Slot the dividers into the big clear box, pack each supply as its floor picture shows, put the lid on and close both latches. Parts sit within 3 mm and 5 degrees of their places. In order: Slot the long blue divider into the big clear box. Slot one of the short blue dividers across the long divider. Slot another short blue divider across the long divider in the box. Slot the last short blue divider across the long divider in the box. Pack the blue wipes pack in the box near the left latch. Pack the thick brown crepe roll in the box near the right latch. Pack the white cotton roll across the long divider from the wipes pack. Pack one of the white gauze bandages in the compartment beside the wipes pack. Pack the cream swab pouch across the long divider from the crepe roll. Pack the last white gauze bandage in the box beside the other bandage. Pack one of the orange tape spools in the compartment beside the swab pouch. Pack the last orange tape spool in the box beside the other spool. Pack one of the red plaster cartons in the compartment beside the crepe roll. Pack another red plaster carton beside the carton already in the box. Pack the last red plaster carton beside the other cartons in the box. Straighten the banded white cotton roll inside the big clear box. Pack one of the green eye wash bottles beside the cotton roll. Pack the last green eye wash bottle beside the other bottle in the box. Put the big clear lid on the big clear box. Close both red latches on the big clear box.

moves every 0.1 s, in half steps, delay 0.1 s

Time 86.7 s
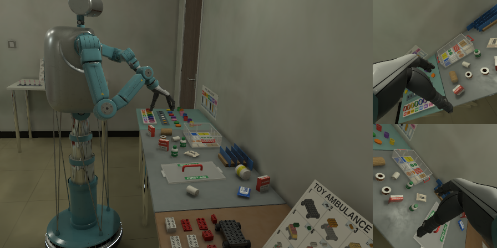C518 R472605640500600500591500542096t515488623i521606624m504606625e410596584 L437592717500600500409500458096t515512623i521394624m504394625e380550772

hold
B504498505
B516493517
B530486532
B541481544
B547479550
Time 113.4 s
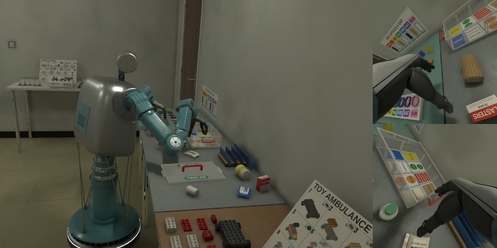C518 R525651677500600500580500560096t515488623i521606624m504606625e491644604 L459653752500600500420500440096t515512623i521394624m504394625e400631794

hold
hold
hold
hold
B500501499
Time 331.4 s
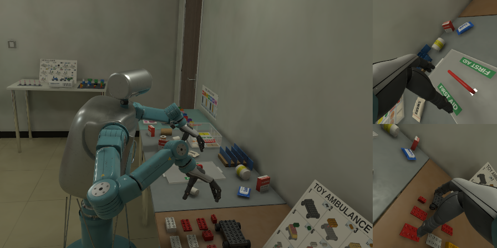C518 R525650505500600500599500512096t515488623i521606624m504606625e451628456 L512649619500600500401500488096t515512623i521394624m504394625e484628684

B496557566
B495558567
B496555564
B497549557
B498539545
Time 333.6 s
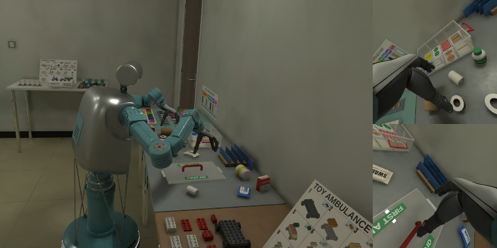C518 R533650618500600500588500547096t515488623i521606624m504606625e482628550 L480649720500600499412500453096t515512623i521394624m504394625e428628775

B524561523
B524561523
B524559523
B523556522
B521552520
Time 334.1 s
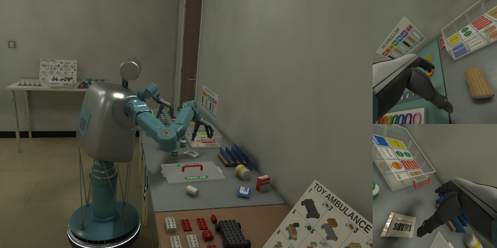C518 R529650672500600499583500555096t515488623i521606624m504606625e485628595 L467649768500600499417500445096t515512623i521394624m504394625e412628813

B519546517
B516539514
B512531511
B508521508
B505511505
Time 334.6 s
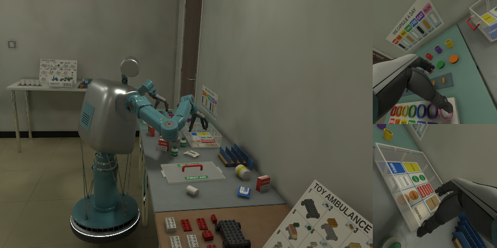C518 R525649701500600499580500560096t515488623i521606624m504606625e485628621 L457649794500600499420500440096t515512623i521394624m504394625e401628836

hold
hold
hold
hold
hold
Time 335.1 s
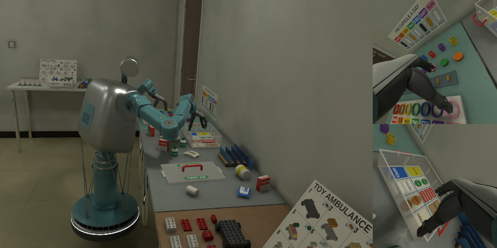C518 R525649701500600500580500560096t515488623i521606624m504606625e485628622 L457649794500600499420500440096t515512623i521394624m504394625e401628837

B501503500
B505514500
B509527501
B511532501
B509526501
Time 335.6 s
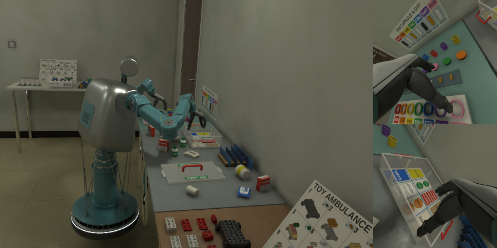C518 R523650710500600500580500560096t515488623i521606624m504606625e482628632 L455649802500600499420500440096t515512623i521394624m504394625e397628846

B504513500
hold
hold
hold
hold
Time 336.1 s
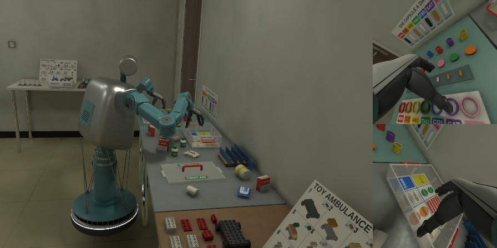C518 R521650714500600500580500560096t515488623i521606624m504606625e481628635 L453649807500600499420500440096t515512623i521394624m504394625e396628849

hold
hold
B496498500
B485493500
B473487500
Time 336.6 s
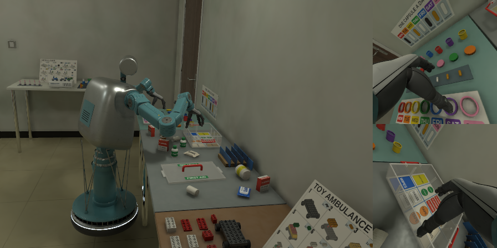C518 R520650713500600499580501560096t515488623i521606624m504606625e480628633 L452649805500600499420499440096t515512623i521394624m504394625e395628847

B466483500
B470485500
B482491500
hold
hold
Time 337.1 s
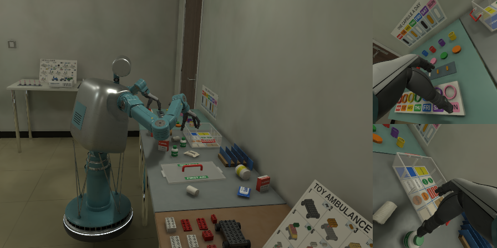C518 R513649699500600500580500560096t515488623i521606624m504606625e474628620 L445649792500600499420500440096t515512623i521394624m504394625e389628834

hold
hold
hold
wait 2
B498495498
B496486496
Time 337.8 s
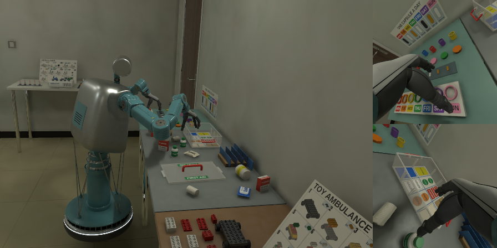C518 R514649699500600499580500560096t515488623i521606624m504606625e474628620 L446649792500600499420500440096t515512623i521394624m504394625e389628834

B493476493
B490467490
B488459487
B486452486
B484447484
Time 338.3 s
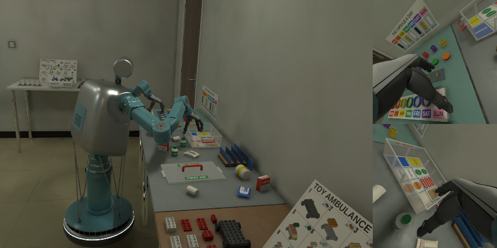C518 R519649678500600499582500557096t515488623i521606624m504606625e477628597 L455649773500600499418500443096t515512623i521394624m504394625e401628814

B483442482
B482439481
B481437481
B480436481
B480437480
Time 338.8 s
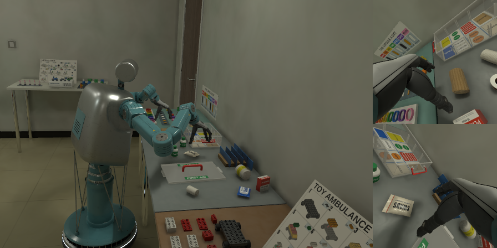C518 R529650634500600500586500551096t515488623i521606624m504606625e481628555 L471649734500600499414500449096t515512623i521394624m504394625e421628778

B481439481
B483442482
B484446484
B486452485
B488459487
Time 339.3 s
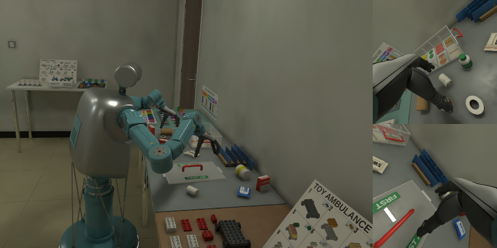C518 R534650591500600500589500545096t515488623i521606624m504606625e481628517 L484649694500600499411500455096t515512623i521394624m504394625e436628743

B490467490
B492476493
B495485495
B498494498
hold
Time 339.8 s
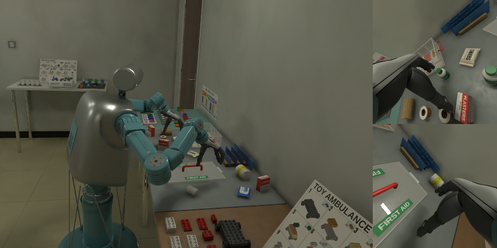C518 R536650571500600500591500542096t515488623i521606624m504606625e480628502 L488649676500600499409500458096t515512623i521394624m504394625e441628729

hold
hold
hold
hold
hold
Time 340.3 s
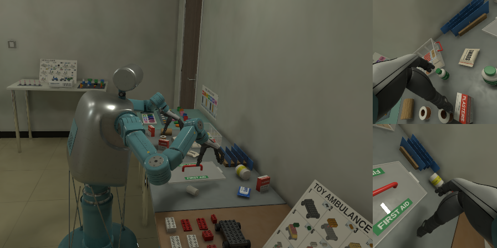C518 R536649572500600500591500542096t515488623i521606624m504606625e480628503 L488649677500600499409500458096t515512623i521394624m504394625e441628730

B500498498
B502491489
B504480476
B505469463
B506459452
B506451443
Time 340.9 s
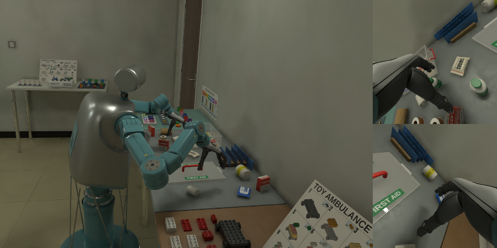C518 R538649551500600499594500534096t515488623i521606624m504606625e476628483 L499649660500600499406500466096t515512623i521394624m504394625e461628713

B507445435
B507440430
B507438427
B507437426
B508439427
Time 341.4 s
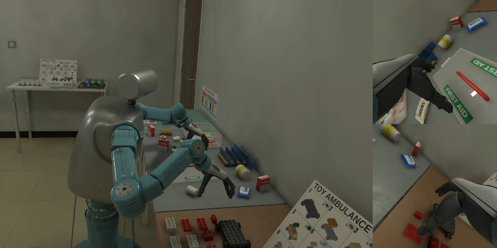C518 R532650479500600500600500506096t515488623i521606624m504606625e454628435 L526649594499600499400499494096t515512623i521394624m504394625e502628661

B507442431
B506448438
B506455446
B505463456
B504473468
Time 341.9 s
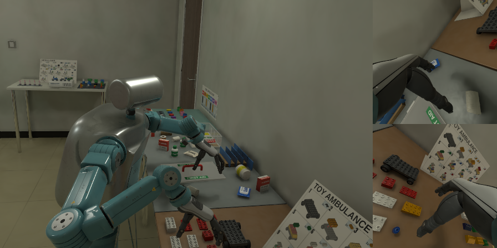C518 R514650430500600500599500485096t515488623i521606624m504606625e427628401 L533649543499600500401500515096t515512623i521394624m504394625e524628610

B503484481
hold
hold
hold
hold
